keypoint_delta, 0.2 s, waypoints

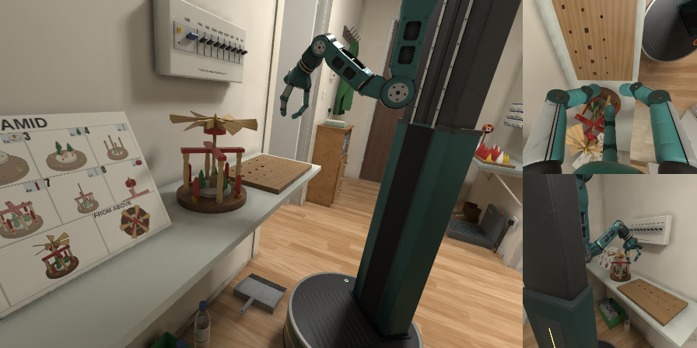R 103 77 948, -20 98 0, 47 10 -88, 35, tips 0 -26 152, 22 13 153, -22 13 152. Base. Camera 1112, 3 32 95, 100 -9 0

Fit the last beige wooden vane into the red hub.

done
